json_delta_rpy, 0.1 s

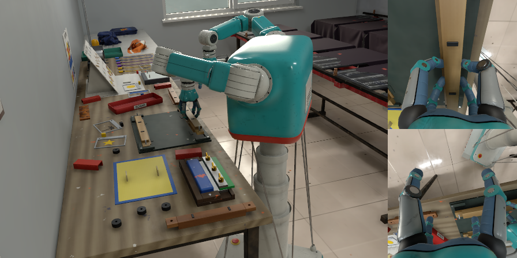R 359 -302 142, 0 0 -100, 39 92 0, 126, tips 0 -73 123, 72 0 123, 0 72 123, -72 0 123. L 388 -97 52, 1 0 -100, -14 -99 0, 40, tips 0 27 122, 26 0 122, 0 -26 123, -27 0 123. Base. Camera -230 1296 672, 36 -84 -41, -93 -37 -6

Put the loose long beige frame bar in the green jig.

{"left": {"position": {"x": -2.3, "y": -0.7, "z": -0.6}, "rotation": {"roll": -0.1, "pitch": 0.2, "yaw": -0.2}, "grip": 0.20, "thumb": {"thumb_x": 0.0, "thumb_y": -0.8, "thumb_z": -1.1}}}
